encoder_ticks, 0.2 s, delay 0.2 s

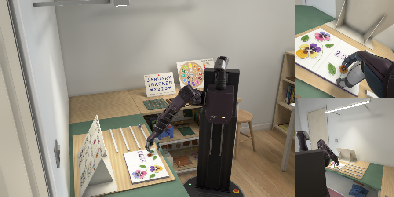R joints 120 0 134 132 -35 -44 -91, 378 -380 858, 19 21 -96, 44 -89 -10, 41, tips 13 13 105, 20 65 105, 5 66 106, -8 34 55, -17 33 50. Torso joints 593. Base. Camera 1783 -24 1819, -89 -24 -39, -25 97 -3
3414,2045,3576,3550,1646,1543,1008,41,13,13,105,20,65,105,5,66,106,-8,34,55,-17,33,50,593,0,0,2048

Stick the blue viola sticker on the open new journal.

3420,2045,3574,3550,1639,1547,1010,41,13,13,105,20,65,105,5,66,105,-8,34,54,-17,33,50,593,0,0,2048
